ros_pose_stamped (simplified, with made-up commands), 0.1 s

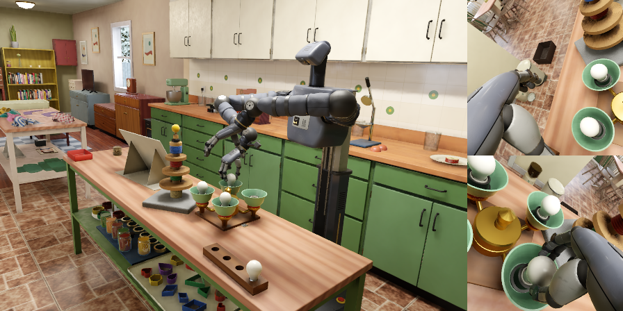R 447 -67 146, 0 0 -100, 100 6 0, 41, tips 15 17 124, 24 74 125, 6 74 125, -10 40 60, -21 39 54. L 573 142 317, 0 0 -100, -83 56 0, 96, tips 15 22 117, 21 -116 118, 4 -117 119, -12 -117 116, -28 -112 97. Base. Camera 1110 1330 663, -42 -87 -26, -90 43 3
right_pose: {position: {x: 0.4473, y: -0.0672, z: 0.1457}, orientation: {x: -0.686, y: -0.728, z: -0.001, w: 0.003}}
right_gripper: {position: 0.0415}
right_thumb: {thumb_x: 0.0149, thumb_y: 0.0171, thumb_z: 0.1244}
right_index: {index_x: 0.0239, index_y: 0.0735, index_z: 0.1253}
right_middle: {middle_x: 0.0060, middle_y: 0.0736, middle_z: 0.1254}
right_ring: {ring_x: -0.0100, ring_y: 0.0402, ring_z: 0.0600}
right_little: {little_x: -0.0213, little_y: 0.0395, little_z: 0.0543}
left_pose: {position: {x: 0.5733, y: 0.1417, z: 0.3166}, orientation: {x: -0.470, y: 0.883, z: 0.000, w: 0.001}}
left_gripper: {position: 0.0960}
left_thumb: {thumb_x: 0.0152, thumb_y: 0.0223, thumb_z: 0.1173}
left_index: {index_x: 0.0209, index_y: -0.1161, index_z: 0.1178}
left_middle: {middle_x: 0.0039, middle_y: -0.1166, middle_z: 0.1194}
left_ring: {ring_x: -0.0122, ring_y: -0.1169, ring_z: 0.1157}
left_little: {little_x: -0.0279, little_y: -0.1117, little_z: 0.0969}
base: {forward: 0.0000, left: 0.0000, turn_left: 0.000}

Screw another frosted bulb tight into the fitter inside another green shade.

right_pose: {position: {x: 0.4474, y: -0.0672, z: 0.1457}, orientation: {x: -0.834, y: -0.551, z: -0.001, w: 0.002}}
right_gripper: {position: 0.0265}
right_thumb: {thumb_x: 0.0157, thumb_y: 0.0277, thumb_z: 0.1233}
right_index: {index_x: 0.0237, index_y: 0.0682, index_z: 0.1241}
right_middle: {middle_x: 0.0056, middle_y: 0.0678, middle_z: 0.1241}
right_ring: {ring_x: -0.0100, ring_y: 0.0412, ring_z: 0.0570}
right_little: {little_x: -0.0213, little_y: 0.0405, little_z: 0.0523}
left_pose: {position: {x: 0.5733, y: 0.1413, z: 0.3166}, orientation: {x: -0.470, y: 0.883, z: 0.000, w: 0.001}}
left_thumb: {thumb_x: 0.0159, thumb_y: 0.0223, thumb_z: 0.1169}
left_index: {index_x: 0.0209, index_y: -0.1165, index_z: 0.1180}
left_middle: {middle_x: 0.0039, middle_y: -0.1166, middle_z: 0.1193}
left_little: {little_x: -0.0284, little_y: -0.1133, little_z: 0.0952}
base: {forward: 0.0000, left: 0.0000, turn_left: -0.001}
